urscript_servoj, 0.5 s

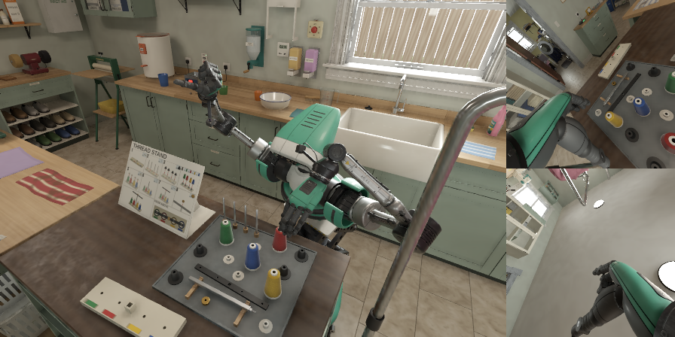R joints 157 48 -90 87 37 6 4, 537 -97 636, 85 24 47, -43 83 36, 72, tips 15 -12 123, 15 106 124, 6 43 75, -10 40 66, -21 39 60. L joints 157 64 -84 112 102 -104 50, 425 230 276, 0 0 -100, -100 0 0, 96, tips 15 12 123, 21 -106 124, 4 -106 125, -13 -107 122, -28 -104 102. Torso joints 124. Base. Camera 903 603 826, -54 -65 -53, -77 64 1
servoj([2.7361, 0.8419, -1.5757, 1.5158, 0.6516, 0.1105, 0.0721]) # right
rq_move(65) # right
set_thumb([0.015, -0.012, 0.123]) # right
set_index([0.015, 0.106, 0.124]) # right
set_middle([0.006, 0.043, 0.075]) # right
set_ring([-0.010, 0.040, 0.066]) # right
set_little([-0.021, 0.039, 0.060]) # right
servoj([2.7417, 1.1098, -1.4717, 1.9511, 1.7836, -1.8129, 0.8723]) # left
rq_move(0) # left
set_thumb([0.015, 0.012, 0.123]) # left
set_index([0.021, -0.106, 0.124]) # left
set_middle([0.004, -0.106, 0.125]) # left
set_ring([-0.013, -0.107, 0.122]) # left
set_little([-0.028, -0.104, 0.102]) # left
set_torso([0.124])
set_base([0.000, 0.000, 0.0000])

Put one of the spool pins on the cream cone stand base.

servoj([2.7151, 0.8209, -1.4947, 1.5506, 1.1583, -0.5607, 0.2002]) # right
servoj([2.7432, 1.1093, -1.4707, 1.9503, 1.7844, -1.8143, 0.8725]) # left
